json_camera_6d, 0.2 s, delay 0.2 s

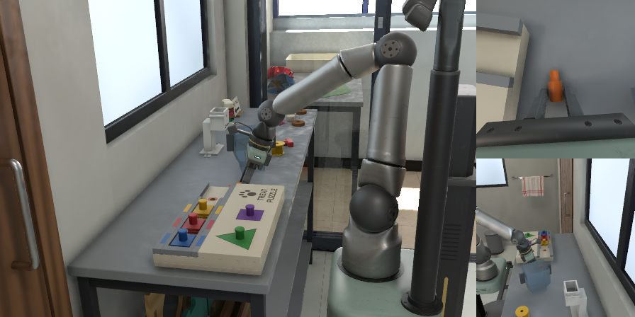R 16 73 1454, -34 89 30, -2 -33 94, 30. Camera 569, -3 -94 -33
{"arm": {"position": [0.016, 0.073, 1.454], "rotation": [-0.940, -0.317, -0.130, -0.021, -0.328, 0.945], "gripper": 0.030}}

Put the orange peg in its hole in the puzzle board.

{"arm": {"position": [0.019, 0.074, 1.455], "rotation": [-0.792, -0.571, -0.216, -0.023, -0.325, 0.945], "gripper": 0.030}}
